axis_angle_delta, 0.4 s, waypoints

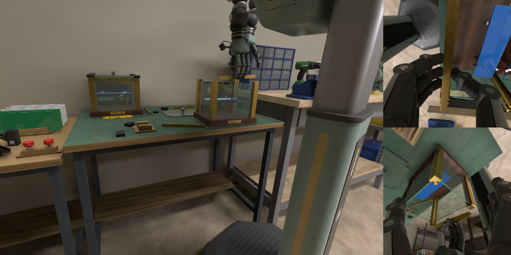R 405 -262 1074, -14 27 -95, -87 -50 -2, 126, tips 0 -76 145, 23 74 147, 0 74 147, -23 74 147. L 298 -69 1012, -9 -3 -100, 94 -34 -7, 7, tips 0 13 144, 23 -12 146, 0 -12 146, -23 -12 146. Base. Camera -238 667 1027, 72 -63 -29, -65 -76 3

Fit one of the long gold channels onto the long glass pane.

right position: 0.0 -0.1 0.0; rotation: -0.86 -0.51 0.04 0.3; thumb: 0.0 0.0 0.1; index: 0.0 0.0 0.0; middle: 0.0 0.0 0.0; ring: 0.0 0.0 0.0
left position: 0.1 0.2 -0.9; rotation: -0.66 0.02 0.75 0.5; gripper: 0.0; thumb: 0.0 -2.3 -1.3; index: 0.0 1.5 -0.7; middle: 0.0 1.3 -0.6; ring: 0.0 1.5 -0.7
base: 0.0 0.0 0.0
